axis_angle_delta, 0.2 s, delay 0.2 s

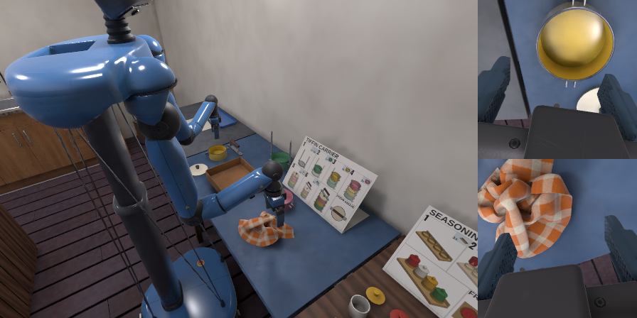R 418 -246 994, 5 0 -100, -4 -100 0, 94. L 373 543 983, -1 0 -100, -5 -100 0, 94. Base. Camera 102 -865 1749, 23 79 -57, 94 -33 -6

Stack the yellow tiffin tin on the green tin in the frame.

right position: 0.1 0.1 0.0; rotation: -0.85 0.53 0.03 0.1
left position: 0.1 0.1 -0.1; rotation: -0.54 0.84 -0.03 0.1
base: 3.1 -8.3 9.6
